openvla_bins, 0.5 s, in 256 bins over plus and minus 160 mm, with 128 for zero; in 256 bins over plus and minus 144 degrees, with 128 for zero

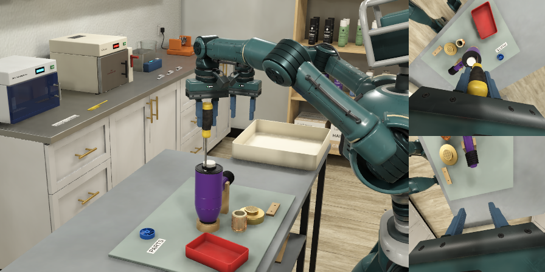R 127 -70 1737, -2 94 34, -93 -14 34, 52. L 6 -40 1453, -1 94 33, -96 8 -27, 29. Base. Camera 1622, 2 -94 -33

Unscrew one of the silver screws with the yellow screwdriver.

128 128 128 128 128 128 121 129 120 126 127 150 136 2 128 128 128
